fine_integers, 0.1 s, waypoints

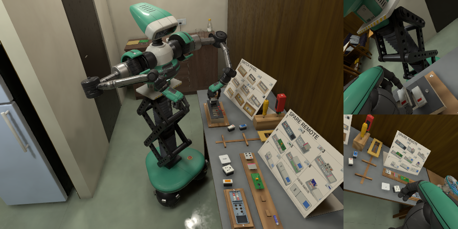R 412 -252 316, 1 0 -100, 91 41 1, 66, tips 16 6 125, 23 87 126, 6 87 126, -10 40 66, -21 39 60. L 280 227 106, -2 -1 -100, 70 71 -2, 25, tips 17 -19 124, 16 -72 125, 6 -45 63, -10 -43 56, -22 -42 51. Base. Camera 1169 -963 993, -62 55 -56, 71 70 -10
41201,-25220,31631,17005,26349,43,6610,1569,581,12463,2341,8700,12567,645,8681,12567,-968,4039,6577,-2124,3896,5950,27959,22709,10596,-11896,-28941,292,2501,1733,-1886,12447,1614,-7243,12527,606,-4530,6286,-1005,-4301,5615,-2205,-4161,5071,0,0,0

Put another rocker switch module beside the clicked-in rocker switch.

41233,-25236,31642,17154,26205,-13,6717,1617,593,12462,2332,8745,12565,642,8697,12569,-976,4033,6555,-2100,3898,5957,27777,22653,10095,-12297,-29106,522,1046,1975,-4801,11640,1917,-4398,11618,607,-4453,6252,-1026,-4242,5597,-2159,-4168,5099,-8,23,-15
